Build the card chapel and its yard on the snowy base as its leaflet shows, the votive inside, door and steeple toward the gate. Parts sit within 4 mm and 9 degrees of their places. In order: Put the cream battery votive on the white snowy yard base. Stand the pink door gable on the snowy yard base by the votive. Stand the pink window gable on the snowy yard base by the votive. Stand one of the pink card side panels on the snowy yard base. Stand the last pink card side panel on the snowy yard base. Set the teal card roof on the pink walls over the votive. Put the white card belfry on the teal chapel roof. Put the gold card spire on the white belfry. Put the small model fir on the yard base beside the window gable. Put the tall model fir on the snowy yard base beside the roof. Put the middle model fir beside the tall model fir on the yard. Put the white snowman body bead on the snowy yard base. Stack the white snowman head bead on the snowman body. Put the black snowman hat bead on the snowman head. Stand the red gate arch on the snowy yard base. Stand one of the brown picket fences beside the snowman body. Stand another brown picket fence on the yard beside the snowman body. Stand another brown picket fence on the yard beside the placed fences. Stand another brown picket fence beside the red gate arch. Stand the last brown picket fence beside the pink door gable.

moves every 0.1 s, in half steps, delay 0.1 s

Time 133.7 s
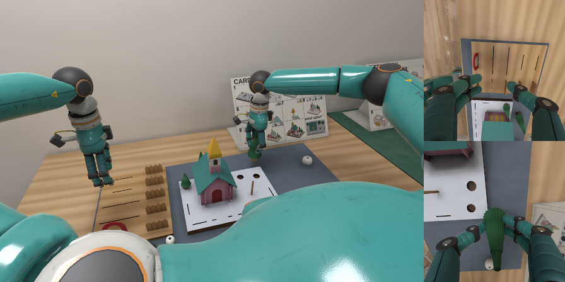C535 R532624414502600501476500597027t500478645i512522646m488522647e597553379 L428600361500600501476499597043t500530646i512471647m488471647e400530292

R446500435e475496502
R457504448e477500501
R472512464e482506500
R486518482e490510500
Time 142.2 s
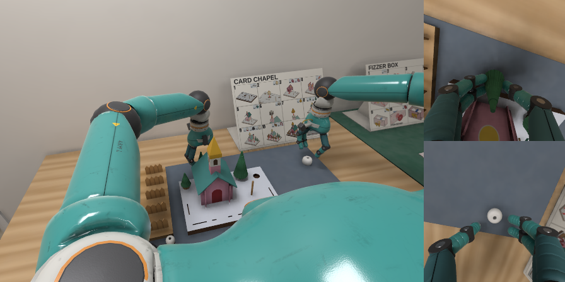C535 R586632421501600500452501588047t500467646i512531647m488531647e632554367 L486635411500600500588500548025t500522646i512479647m488480647e450559348

Li500505498m500506498
Li500506498m500507498
hold
hold
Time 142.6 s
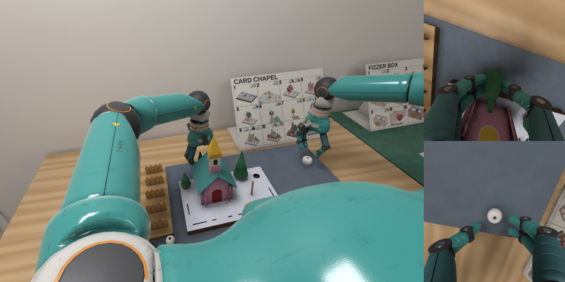C535 R586632421501600500452501588047t500467646i512531647m488531647e632554367 L486635411500600500588500548023t500520645i512479646m488480646e450559348

hold
L500496500
L500484500
L500468500500498500500
L500448500500494500500
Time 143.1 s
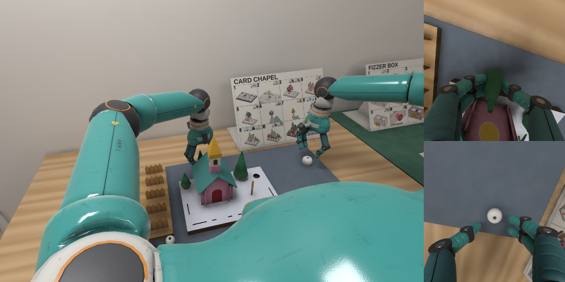C535 R586632421501600500452501588047t500467646i512531647m488531647e632554367 L486633411500600500588500548023t500520645i512479646m488480646e450558348

L502430500500488500500
L506414499500484500500
L511406499500482500500
L526410494500480500500
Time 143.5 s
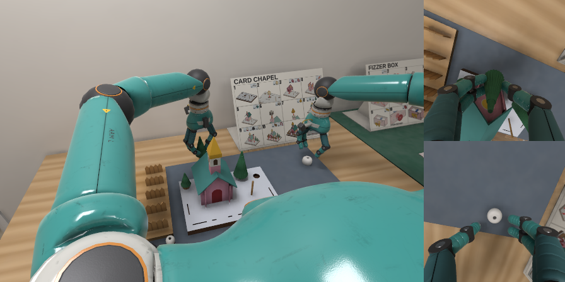C535 R586632421501600500452501588047t500467646i512531647m488531647e632554367 L486616411500600500582500557023t500520645i512479646m488480646e449549347

L541420492500478500500
L561434488498476500500e541456502
L576448486498474501500
L589466483500474502500
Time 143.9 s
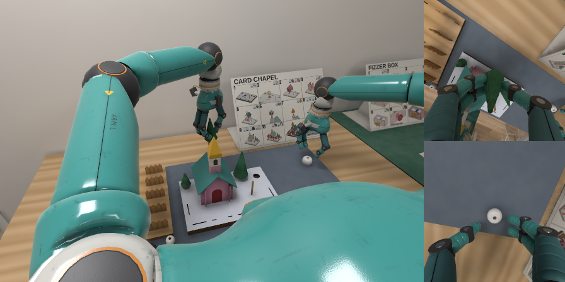C535 R586632421501600500452501588047t500467646i512531647m488531647e632554367 L497600409500600500571500570023t500520645i512479646m488480646e454539347

L595480480500474500500
L595492480500474500500
L591502481500474500500
L580518485500476500500
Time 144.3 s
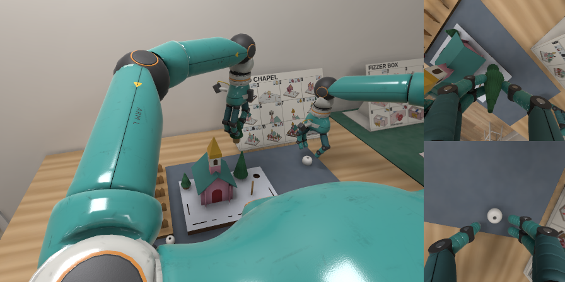C535 R586632421501600500452501588047t500467646i512531647m488531647e632554367 L518596405499600500555500583023t500520645i512479646m488480646e468535348

L567534488500480498500
L550554490500482498500
L537568493500482500500
L522580495502482500500
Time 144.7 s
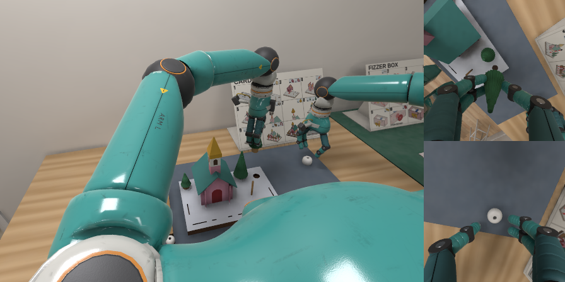C535 R586632421501600500452501588047t500467646i512531647m488531647e632554367 L531605402500600500542500591023t500520645i512479646m488480646e478539349

L511586497502482500500
L504578499500486500500
L500562500500490500500
L498544500500494500500
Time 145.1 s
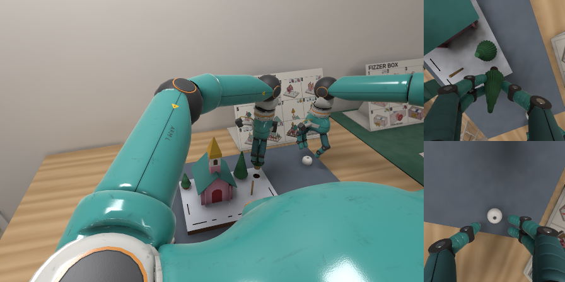C535 R586632421501600500452501588047t500467646i512531647m488531647e632554367 L534623402499600500531500595023t500520645i512479646m488480646e481548351

L500530500500496498500
L500516500
Lt500492498
hold
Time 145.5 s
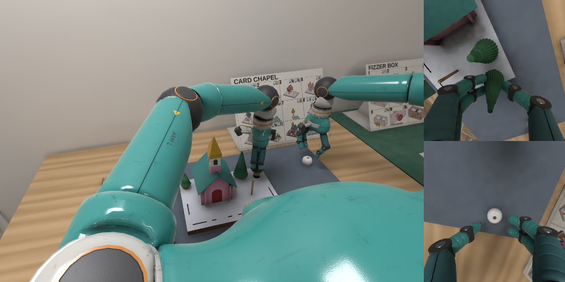C535 R586632421501600500452501588047t500467646i512531647m488531647e632554367 L534628402500600500528500596023t500520645i512479646m488480646e481553351

hold
hold
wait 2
L502502500
L502506500
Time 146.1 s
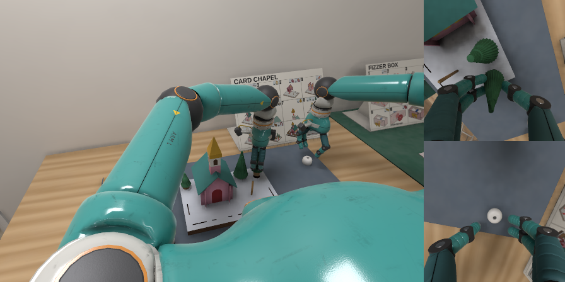C535 R586632421501600500452501588047t500467646i512531647m488531647e632554367 L534628402500600500528500596023t500520645i512479646m488480646e481553351

L500508500
L500508500
L500508500
L500510500
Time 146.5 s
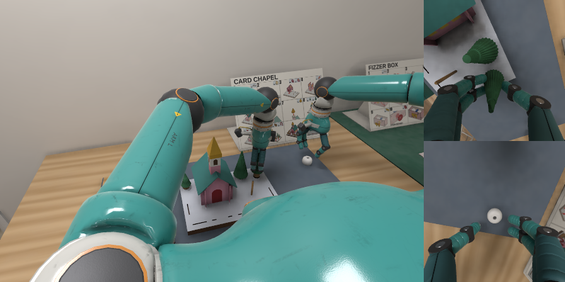C535 R586632421501600500452501588047t500467646i512531647m488531647e632554367 L534630402500600500528500596023t500520645i512479646m488480646e482553351

L500516500
L500520500
L500512500
hold
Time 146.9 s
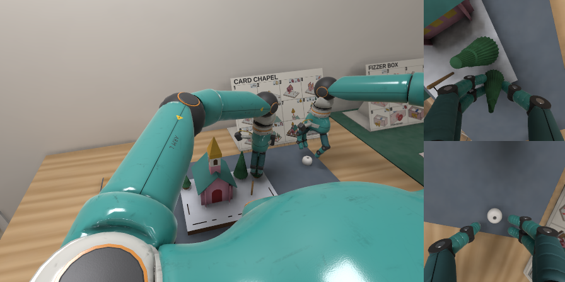C535 R586632421501600500452501588047t500467646i512531647m488531647e632554367 L534633402500600500528500596023t500520645i512479646m488481646e482556351

L500500500
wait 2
R500508500t500498500i500502500m500502500 Lt500496499i500503499m500503499
R500516500 Lt500499500i500501500m500501500
R500518500 Lt500502500i500498500m500498500
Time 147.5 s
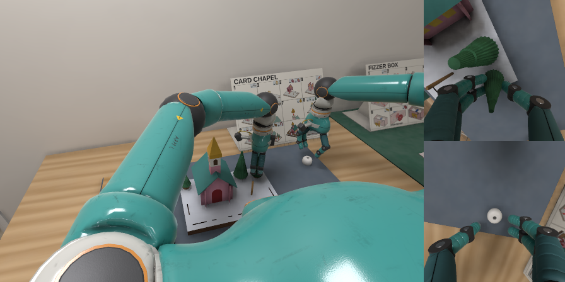C535 R586633421501600500452501588048t500467646i512532647m488532647e632554367 L534633402500600500528500596023t500520645i512479646m488480646e482556351

R500514500 Lt500503500i500497500m500497500
R500508500 Lt500504500i500496500m500496500
L500498500t500508500i500493500m500493500
L500484500i500495500
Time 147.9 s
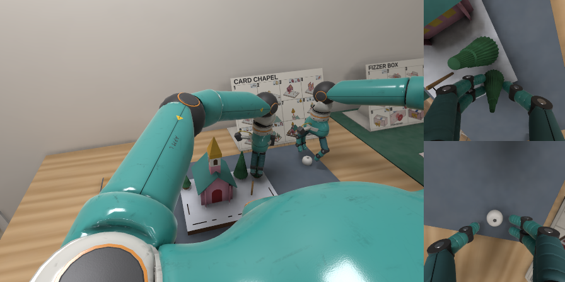C535 R586636421501600500452501588051t500465645i512533647m488533647e631556367 L534633402500600500528500596029t500523646i512476646m488478647e482556351

R500500500 L500466500m500495500
L500444500
L500424500
L499412498500504502500
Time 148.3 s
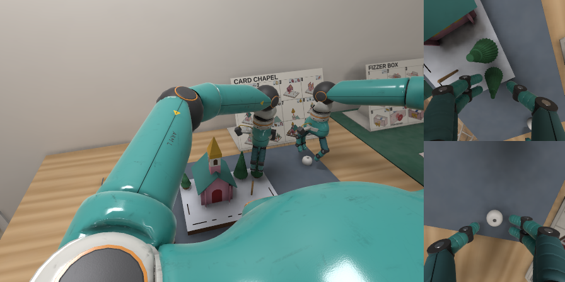C535 R586636421501600500452501588051t500465645i512533647m488533647e631556367 L534626402500600500528500596041t500530646i512472646m488472647e481551351

L494410490500508502500
L487420478500510500500
L478434464500510500500
L468450445498514500500
